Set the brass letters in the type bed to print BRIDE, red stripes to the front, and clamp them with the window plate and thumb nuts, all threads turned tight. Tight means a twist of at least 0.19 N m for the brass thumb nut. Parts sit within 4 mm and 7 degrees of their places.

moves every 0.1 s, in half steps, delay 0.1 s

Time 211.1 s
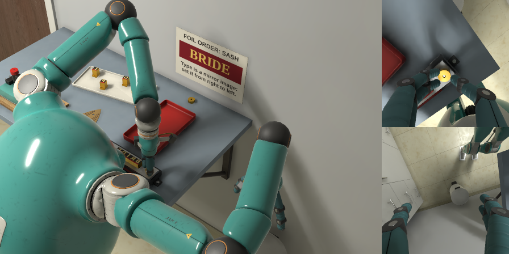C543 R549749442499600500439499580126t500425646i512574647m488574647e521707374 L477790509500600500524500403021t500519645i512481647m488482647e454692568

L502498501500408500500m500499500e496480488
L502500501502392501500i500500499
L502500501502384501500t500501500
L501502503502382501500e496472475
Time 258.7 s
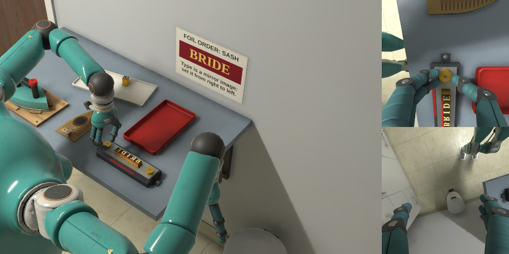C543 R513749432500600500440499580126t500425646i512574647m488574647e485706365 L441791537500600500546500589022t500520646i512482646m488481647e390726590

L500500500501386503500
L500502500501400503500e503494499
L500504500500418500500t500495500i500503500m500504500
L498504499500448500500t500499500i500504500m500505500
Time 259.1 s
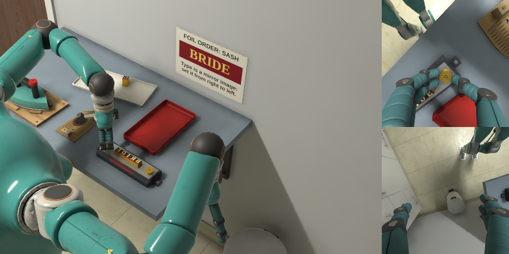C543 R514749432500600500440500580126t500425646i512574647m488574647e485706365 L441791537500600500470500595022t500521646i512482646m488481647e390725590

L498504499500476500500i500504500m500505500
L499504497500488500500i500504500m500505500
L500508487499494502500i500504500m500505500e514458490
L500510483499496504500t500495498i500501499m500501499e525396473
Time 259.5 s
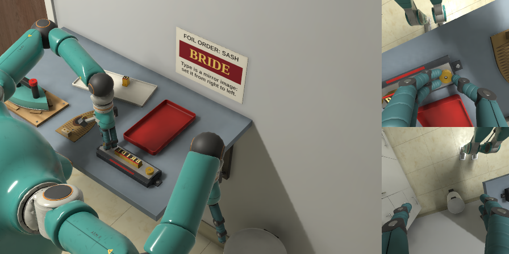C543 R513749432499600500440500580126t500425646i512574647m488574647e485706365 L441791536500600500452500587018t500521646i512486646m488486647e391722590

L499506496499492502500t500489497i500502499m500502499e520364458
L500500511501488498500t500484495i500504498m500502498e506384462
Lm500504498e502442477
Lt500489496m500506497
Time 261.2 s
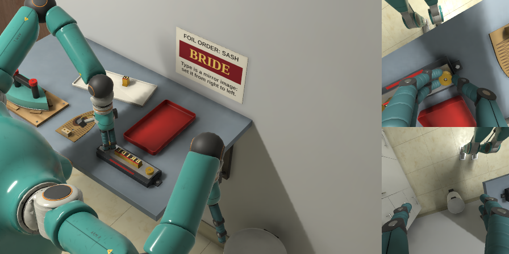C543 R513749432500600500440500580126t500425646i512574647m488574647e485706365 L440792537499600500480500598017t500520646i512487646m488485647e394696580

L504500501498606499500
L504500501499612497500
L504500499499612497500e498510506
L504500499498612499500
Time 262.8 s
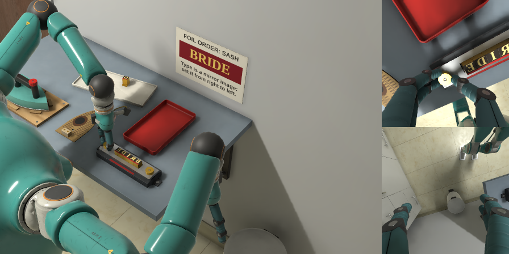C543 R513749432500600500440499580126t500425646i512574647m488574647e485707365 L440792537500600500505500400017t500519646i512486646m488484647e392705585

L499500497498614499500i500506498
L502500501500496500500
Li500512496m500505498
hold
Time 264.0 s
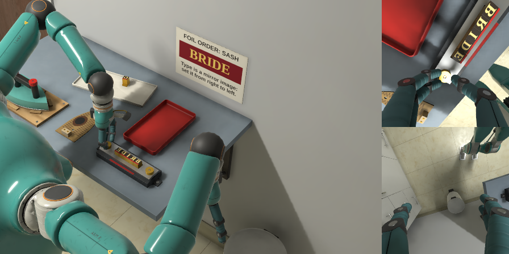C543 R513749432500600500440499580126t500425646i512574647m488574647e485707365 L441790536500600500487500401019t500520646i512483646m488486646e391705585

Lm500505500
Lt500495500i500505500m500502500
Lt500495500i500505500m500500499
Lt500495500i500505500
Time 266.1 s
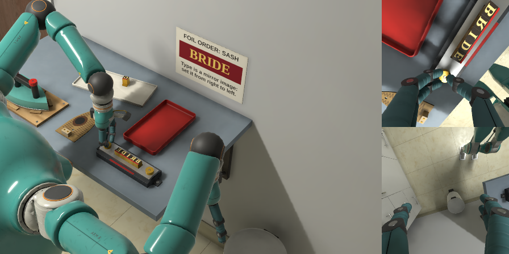C543 R513749432500600500440500580126t500425646i512574647m488574647e485706365 L441790537501600500485500401006t500510645i512488647m488486646e391705585

L500512500499510502500
L500512500500514500500
L500512500500522500500e504504499
L500512500499532502500e504500499
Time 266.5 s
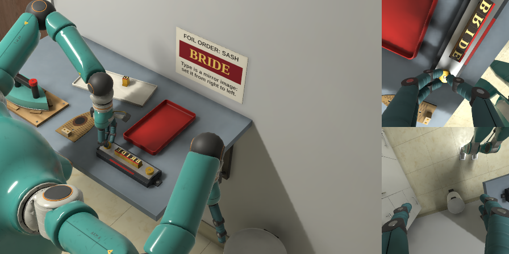C543 R513749432500600500440500580126t500425646i512574647m488574647e485707365 L441790536500600501472501404006t500510645i512488647m488486646e392705585

L500512500497542501500
L500512500498552499500
L500512500500556500500
L500512500500556500500
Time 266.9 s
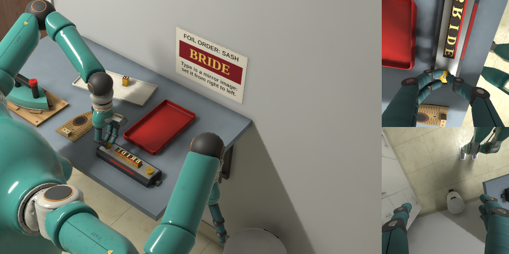C543 R513749432500600500440500580126t500425646i512574647m488574647e485707365 L441790536501600500442501418006t500510645i512488647m488486646e391705586

L500512500499556502500e504506501
L500512500497558501500e501508503
L500512500498558499500e502506501
L500512500500556500500e501508504
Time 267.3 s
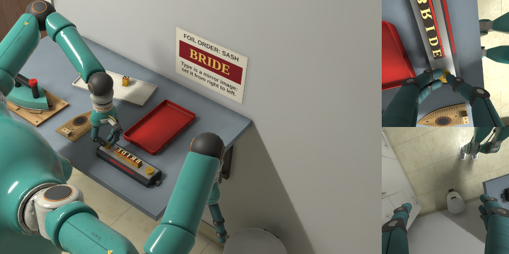C543 R513749432500600500440500580126t500425646i512574647m488574647e485707365 L440790536501600500414501449006t500510645i512488647m488487646e391706586

L500512500499556502500e503510503
L500512500499556502500
L500512500498556499500
L500512500498558499500
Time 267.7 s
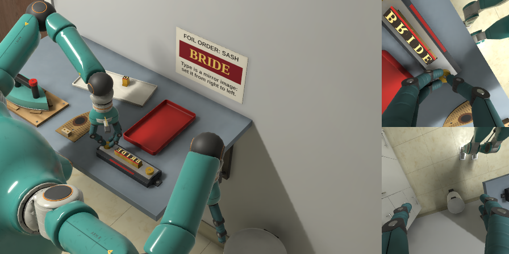C543 R513749432500600500440500580126t500425646i512574647m488574647e485707365 L440790537501600500400501493006t500510645i512488647m488487646e391707586

L502512501500558500500
L502512501500556500500e504508501
L502512501500556500500e501504503
L502512501498558499500e502506501
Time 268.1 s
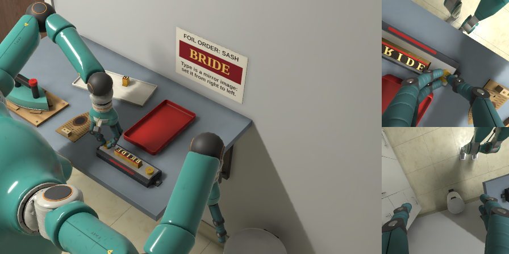C543 R513749432500600500440500580126t500425646i512574647m488574647e485707365 L440790537500600500404500529006t500510645i512488647m488487646e391708586

L502512501497558501500
L502512501500552500500
L502512501500532500500
hold
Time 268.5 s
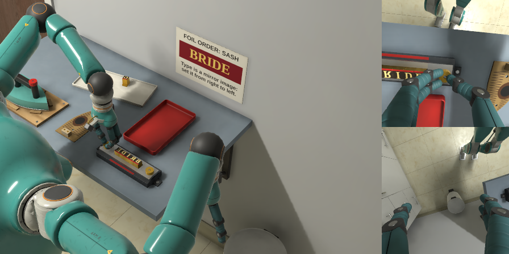C543 R513749432500600500440500580126t500425646i512574647m488574647e485707365 L440790537500600500420500560006t500510645i512488647m488487646e391708587

L502512501498504499500
hold
L502512501500500500500
hold
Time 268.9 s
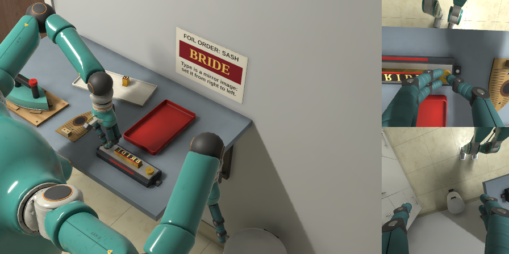C543 R513749432500600500440500580126t500425646i512574647m488574647e485707365 L440790537500600500421500561006t500510645i512488647m488487646e391709587

hold
L502506501498498499500
L502502501500494500500t500481489i500516492m500515493
L503500499500486500500t500497497i500503497m500503498
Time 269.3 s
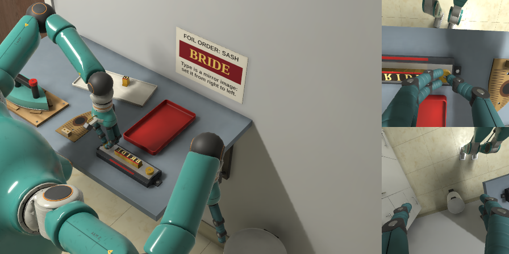C543 R513749432500600500440500580126t500425646i512574647m488574647e485707365 L440790537500600500420500560006t500510645i512488647m488487646e391709587

L503498499500474500500t500508500i500494499m500495500
L502496501500452500500t500510501i500492500m500494501
L502496501500430500500t500510501i500492501m500493501e499490497
L500498500502410501500t500505500m500497500
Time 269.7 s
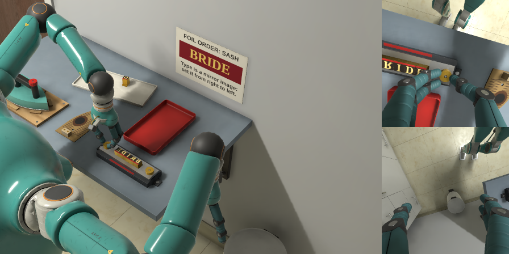C543 R513749432500600500440500580126t500425646i512574647m488574647e485707365 L441790537500600500404500529020t500519646i512482646m488482646e391708586

L500500500502396501500t500501500i500499500m500499500e501490496
L500500500500390500500
L501500498500390500500e502488494
L498502499502390501500
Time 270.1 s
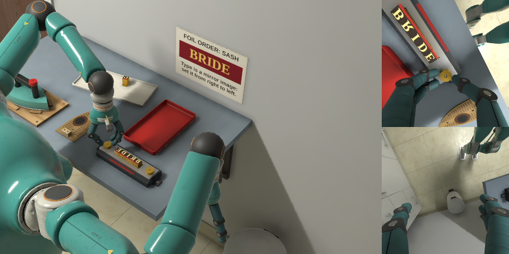C543 R513749432500600500440500580126t500425646i512574647m488574647e485707365 L441789536500600500418500443023t500521646i512481646m488481646e391705586

R500500500 L500500500502390501500
L500500500502390501500e501488496
L502500501500390500500
L503502499500390500500
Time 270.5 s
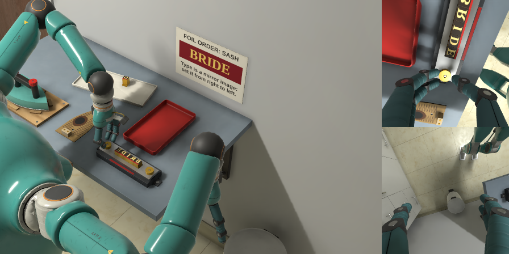C543 R513749432500600500440500580126t500425646i512574647m488574647e485707365 L441789537500600500476500403022t500520646i512481646m488481646e391703585

L501502498502390501500e506490496
L500500500502390501500
L500500500500390500500e501486492
L500502500499388502500
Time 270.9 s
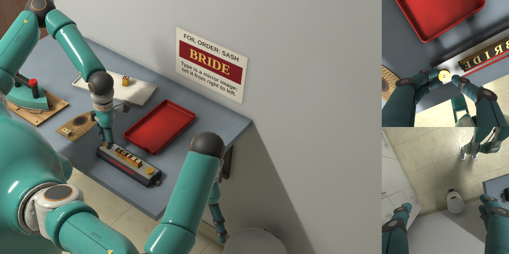C543 R513749432500600500440499580126t500425646i512574647m488574647e485706365 L441789536500600500564500423022t500520646i512481646m488481646e392701584

L502500501502392501500
L502502501502402501500
L500504500500416500500t500495500i500504500m500504500e503488492
L499504502500440500500i500505500m500505500
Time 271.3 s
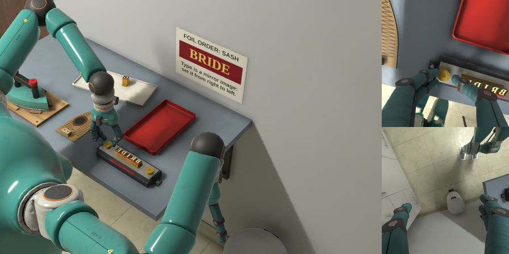C543 R513749432499600500440500580126t500425646i512574647m488574647e485707365 L441790536500600500597500475021t500519646i512482646m488482646e392699582

L500500500500462500500t500495500
L500500500500480500500t500495500i500505500m500505500
Lt500495500i500505500m500505500
Lt500495500i500499500m500505500
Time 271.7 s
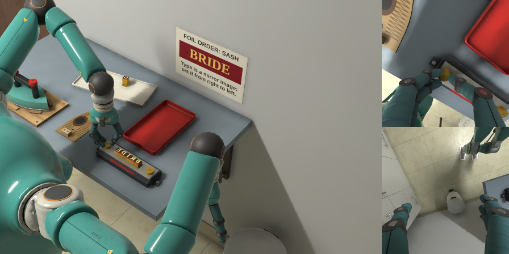C543 R513749432500600500440500580126t500425646i512574647m488574647e485707365 L441790537500600500600500493009t500513646i512486647m488487647e392698582

Lt500495500i500499500m500499500
Lt500495500
Lt500499499i500502499m500503499
L500502500t500496498i500505498m500507498
L500506500t500491495i500510496m500511496
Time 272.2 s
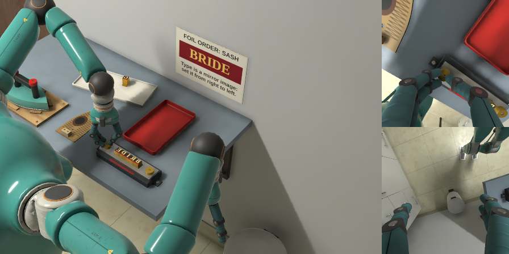C543 R513749432500600500440500580126t500425646i512574647m488574647e485707365 L441790536500600500600500493006t500509645i512485647m488487647e393698582

L500510500500502500500t500483491i500515494m500516493
L500512500500504500500t500477486i500520491m500521490
L500512500500506500500t500475484i500522490m500523489
L500512500499510502500t500474484i500523490m500524489
L500512500499516502500
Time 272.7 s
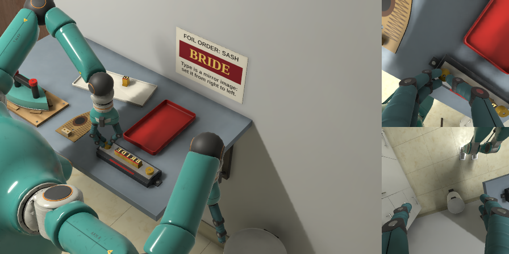C543 R513749432500600500440500580126t500425646i512574647m488574647e485707365 L441790536500600500599500490006t500509645i512485647m488487647e393699582

L500512500500524500500
L500512500500530500500
L500512500498542499500
L500512500498552499500
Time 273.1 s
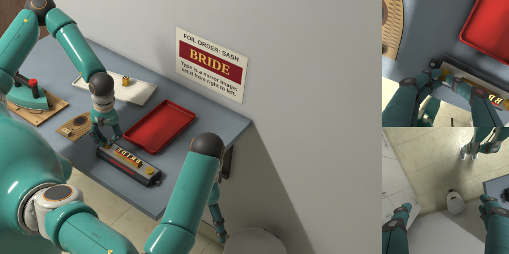C543 R513749432500600500440499580126t500425646i512574647m488574647e485707365 L441790536500600500594500466006t500509645i512485647m488487647e393700583

L500512500498556499500e504510501
L500512500500556500500e504506501
L502512501500556500500e503508503
L502512501498556499500e500510506
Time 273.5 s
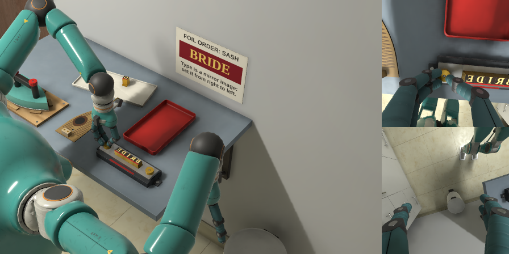C543 R513749432500600500440500580126t500425646i512574647m488574647e485707365 L441790536500600501576501435006t500509645i512485647m488487647e393701583

L501512503498556499500e501510504
L501512503498558499500e501510504
L502512501498558499500e501512504
L502512501498556499500e499510504
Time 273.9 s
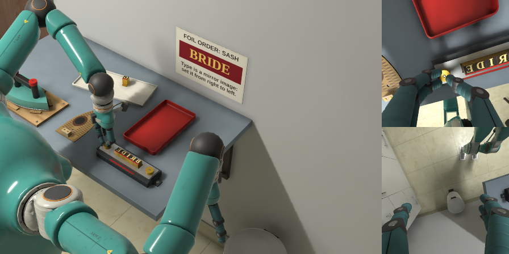C543 R513749432500600500440499580126t500425646i512574647m488574647e485707365 L440790536500600500538501408006t500509645i512485647m488487647e393702584

L502512501498556499500
L502512501498558499500
L504512501498558499500
L504512501498556499500
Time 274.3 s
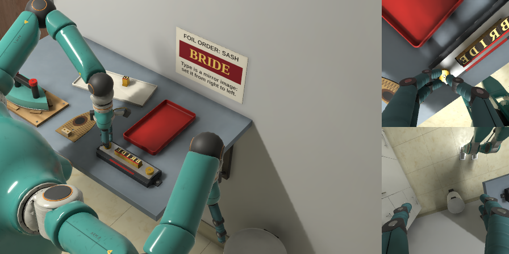C543 R513749432500600500440500580126t500425646i512574647m488574647e485707365 L440790536500600501502501400006t500509645i512486647m488487647e392703584

L504512501498556499500e501506503
L504512501498558499500e501508503
L504512499498558499500e501508504
L504512499498556499500e501508504
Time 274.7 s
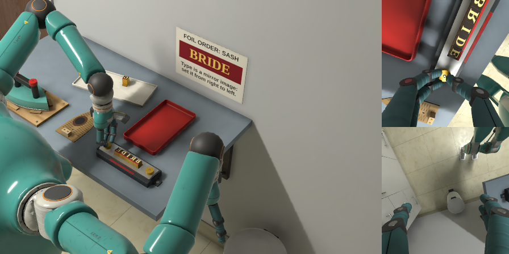C543 R513749432500600500440500580126t500425646i512574647m488574647e485706365 L440790536500600501462501408006t500510645i512486647m488487647e392704585

L504512499498556499500e501508504
L504512499498558499500
L503512499498558499500
L503512497498558499500
